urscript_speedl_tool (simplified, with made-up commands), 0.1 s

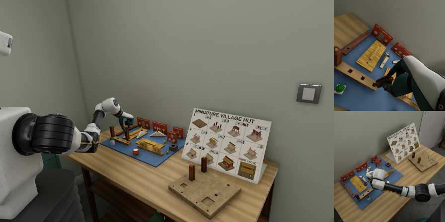R -283 543 1224, 1 100 0, 60 -1 80, 6, tips 15 32 125, 15 62 125, 7 44 66, -10 41 59, -21 40 53. Base. Camera 665, -2 33 94, 100 5 0

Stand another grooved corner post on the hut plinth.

speedl(in_tool([-0.181, 0.019, -0.094, 0.13, 0.00, 0.00]), a=5)
rq_move(255)
set_thumb([0.000, 0.000, 0.000])
set_index([0.000, 0.000, 0.000])
set_middle([0.000, 0.000, 0.000])
set_ring([0.000, 0.000, 0.000])
set_little([0.000, 0.000, 0.000])
set_base([0.000, 0.000, 0.00])
